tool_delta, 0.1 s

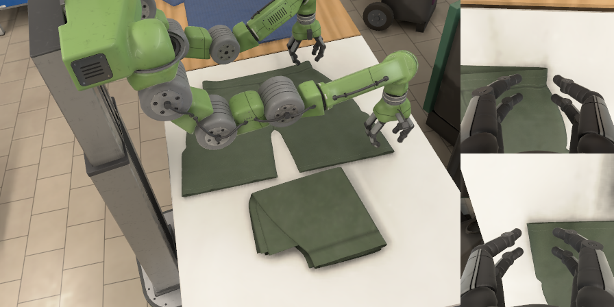R 324 1009 893, 0 100 0, -99 0 -17, 50, tips 18 -33 147, 18 33 146, -18 33 147, -18 -33 146. L 138 1011 1299, 0 100 0, 99 0 16, 50, tips 18 33 146, 18 -33 147, -18 -33 147, -18 33 147. Base. Camera 1064, -10 75 65, 99 13 0

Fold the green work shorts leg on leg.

R498505511500500500501t500500500i500500500m500500500r500500500 L498495511500500500501t500500500i500500500m500500500r500500500
